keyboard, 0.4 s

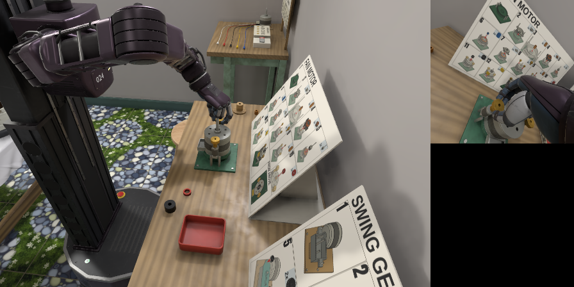R 14 466 691, 0 100 0, 93 0 -37, 18, tips 12 24 104, 20 55 105, 5 54 105, -9 36 47, -18 35 43. Base. Camera 578, 0 63 78, 100 0 0

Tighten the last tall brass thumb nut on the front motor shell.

> z5 thumb -2 -10 2 index 1 6 1 middle 0 5 1
